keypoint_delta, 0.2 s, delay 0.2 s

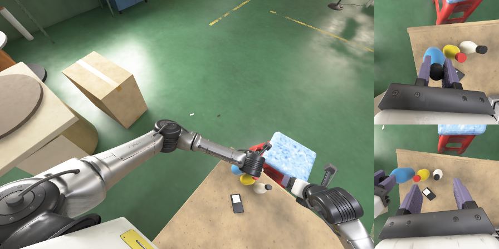R 415 584 38, 17 93 33, 89 0 -45, 64. L 289 668 140, 34 92 21, 52 1 -86, 25. Base. Camera 883, 0 89 46, 100 0 0

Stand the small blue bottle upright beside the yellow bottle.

R500500500 L501539500487500522512500480 B500500500
